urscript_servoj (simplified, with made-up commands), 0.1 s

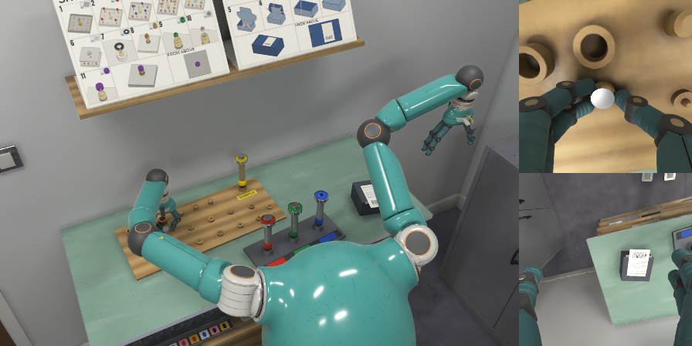R joints 133 23 79 88 61 115 -4, 341 -490 405, 0 0 -100, 0 100 0, 126, tips 0 -75 146, 12 74 147, -12 74 147. L joints 84 64 -71 63 -89 81 -76, 588 386 28, 0 0 -100, -6 -100 0, 19, tips 0 18 147, 12 -19 147, -12 -19 147. Torso joints 452. Base. Camera -671 374 1376, 72 -19 -67, -26 -96 -1
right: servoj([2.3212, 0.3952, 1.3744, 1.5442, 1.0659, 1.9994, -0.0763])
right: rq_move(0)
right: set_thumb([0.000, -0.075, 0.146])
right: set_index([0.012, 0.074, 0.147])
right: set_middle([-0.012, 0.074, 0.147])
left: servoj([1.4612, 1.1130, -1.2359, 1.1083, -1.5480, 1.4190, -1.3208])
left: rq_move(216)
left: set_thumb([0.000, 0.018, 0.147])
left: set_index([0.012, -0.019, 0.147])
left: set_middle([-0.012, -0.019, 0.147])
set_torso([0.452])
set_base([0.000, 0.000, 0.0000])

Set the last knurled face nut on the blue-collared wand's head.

left: rq_move(250)
left: set_thumb([0.000, 0.004, 0.141])
left: set_index([0.012, -0.008, 0.143])
left: set_middle([-0.012, -0.008, 0.143])
